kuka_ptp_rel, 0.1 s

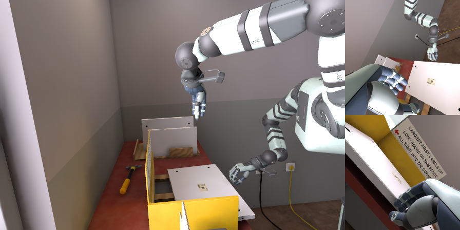R joints 37 47 60 119 -65 29 -148, 354 -94 33, 43 21 -88, 77 41 48, 9, tips 13 27 104, 17 49 106, 3 49 105, -11 49 102. L joints 160 38 22 100 13 -62 -93, 453 205 429, 4 2 -100, -3 100 2, 37, tips 13 -15 104, 18 -64 106, 3 -64 105, -11 -64 103. Torso joints 828. Base. Camera 297 815 576, 37 -90 -22, -93 -37 -4

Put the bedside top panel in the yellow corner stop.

R: PTP_REL {A1 1.63, A2 -1.38, A3 0.83, A4 0.65, A5 2.92, A6 5.05, A7 2.15}
R: GRIP(0.3)
R: SET_thumb({thumb_x 0.1, thumb_y 2.2, thumb_z 0.0})
R: SET_index({index_x 0.0, index_y -1.6, index_z 0.1})
R: SET_middle({middle_x 0.0, middle_y -1.6, middle_z 0.1})
R: SET_ring({ring_x 0.0, ring_y -1.6, ring_z 0.0})
L: GRIP(36.3)
